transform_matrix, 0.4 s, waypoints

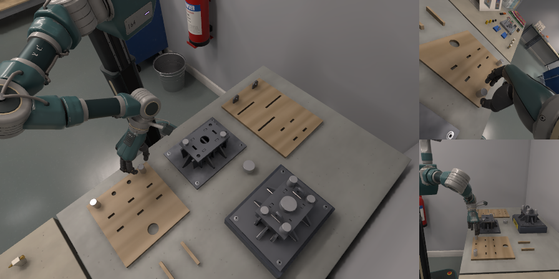R 324 -336 918, 1 -3 -100, -8 -100 3, 40, tips 15 20 125, 24 74 125, 7 74 125, -10 40 66, -22 39 60. Base. Camera 730 -512 1641, -30 44 -84, 85 53 -2
matrix: 0.997 -0.082 0.011 0.324 -0.082 -0.996 -0.031 -0.336 0.014 0.030 -0.999 0.918; gripper: 0.040; thumb: 0.015 0.020 0.125; index: 0.024 0.074 0.125; middle: 0.007 0.074 0.125; ring: -0.010 0.040 0.066; little: -0.022 0.039 0.060
base: 0.000 0.000 0.000

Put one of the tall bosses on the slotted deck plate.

matrix: 0.997 -0.083 0.012 0.323 -0.082 -0.996 -0.031 -0.339 0.014 0.030 -0.999 0.895; gripper: 0.023; thumb: 0.015 0.029 0.125; index: 0.024 0.065 0.125; middle: 0.006 0.065 0.125; little: -0.021 0.039 0.060
